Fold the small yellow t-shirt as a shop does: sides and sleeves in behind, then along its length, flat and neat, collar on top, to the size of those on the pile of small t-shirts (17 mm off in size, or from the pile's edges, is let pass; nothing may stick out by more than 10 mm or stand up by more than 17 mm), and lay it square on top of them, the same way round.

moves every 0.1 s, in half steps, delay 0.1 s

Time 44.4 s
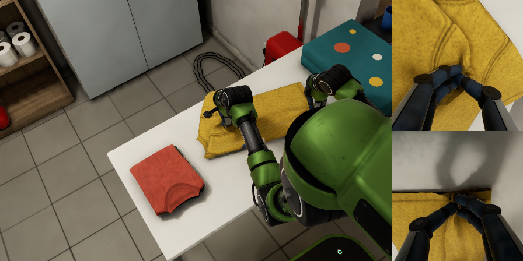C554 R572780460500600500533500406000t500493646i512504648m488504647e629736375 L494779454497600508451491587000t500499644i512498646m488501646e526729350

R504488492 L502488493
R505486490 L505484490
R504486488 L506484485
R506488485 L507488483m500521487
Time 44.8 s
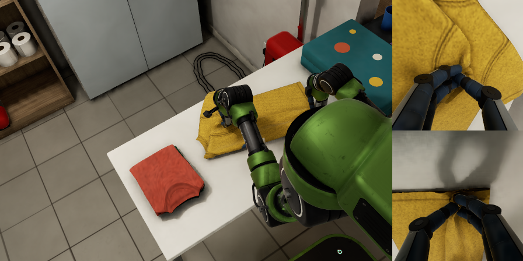C554 R572778460500600500533500406000t500493646i512504648m488504647e629736374 L494777453497600508451491587000t500499643i512498646m488502646e526730349

R507490483 L507490483t500478484m500518489
R506492481 L507494483
R507494483 L507494483t500479485
R506498485 L506498485
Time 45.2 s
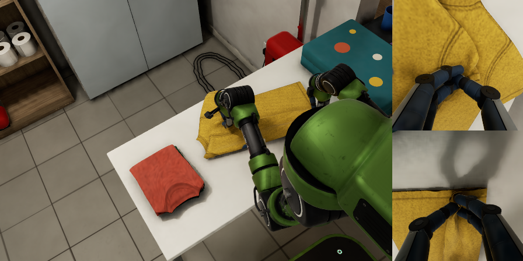C554 R573776457500600501533500406000t500493646i512504648m488504647e631736372 L495775450497600508451491587000t500496642i512501644m488506644e527731347

R503498491 L503498491
L503498495
Lt500510504i500495502m500490503
R501500497 Li500494503
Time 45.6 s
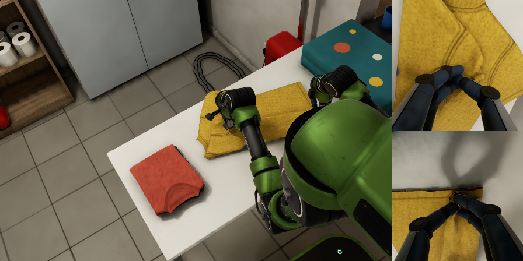C554 R574776455500600501533500406000t500493646i512504648m488504647e632736371 L496775449497600508451491587000t500496642i512501644m488506644e528731345

Lt500509503
Lt500508502i500496502m500492503
hold
Lt500507502i500496501
Lm500493503
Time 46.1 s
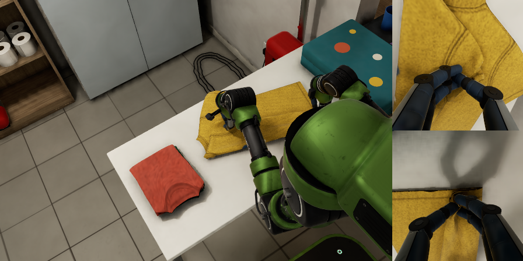C554 R574776455500600500533500406000t500493646i512504648m488504647e632736371 L496775449497600508451491587000t500499642i512499645m488503644e528731345

hold
Lt500506502
Lm500492503
Lt500507502
hold
Lt500507502i500495502m500491504
Lt500507502m500490504
Li500494502
Lt500508502
hold
Lt500508502i500493503
hold
hold
Lm500489505
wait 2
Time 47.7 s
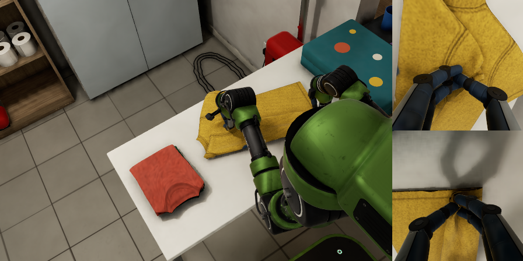C554 R574776455500600500533500406000t500493646i512504648m488504647e632736371 L496775449497600508451491587000t500501640i512499645m488504642e528731345

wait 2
Li500501500
hold
Li500503499
Lm500488505
hold
Li500502499
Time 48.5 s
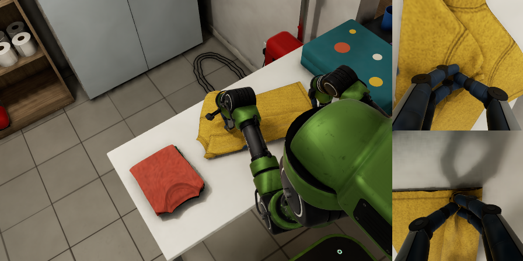C554 R574776455500600500533500406000t500493646i512504648m488504647e632736371 L496775449497600508451491587000t500502640i512495647m488505642e528731345

hold
Li500502499
Li500502499
L500498500498500501500t500508503i500500499m500486506
L500496506497500499500t500518504i500491501m500476507
L499494511496500499500t500530505i500481501m500465507
L501494515495500497500t500533504i500476501m500461506
L503496514495500497500t500519501i500482500m500478501
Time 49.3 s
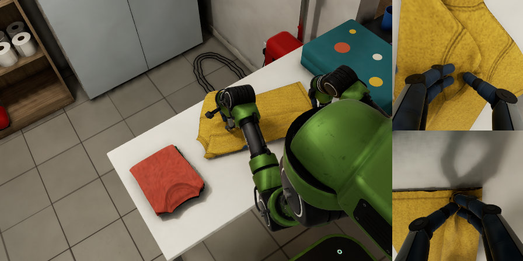C554 R574776455500600500533500406000t500493646i512504648m488504647e632736371 L496775450497600506451493587024t500523644i512483647m488481649e527731347

L503496514495500497500t500507500m500491499
L502496512495500497500t500501500m500498498
L501498510495500497500t500499500i500499499m500501498
L501498510495500497500t500498500m500501499
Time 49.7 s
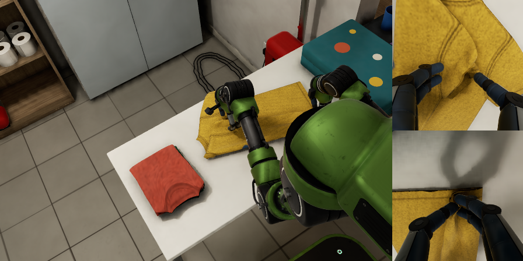C554 R574776455500600500533500406000t500493646i512504648m488504647e632736371 L496774452499600503451497587049t500535644i512470647m488467648e526729351

L501498508495500497500t500498501m500501500
L501498510496500499500m500501500
L501498508
L503502508t500499500m500501500
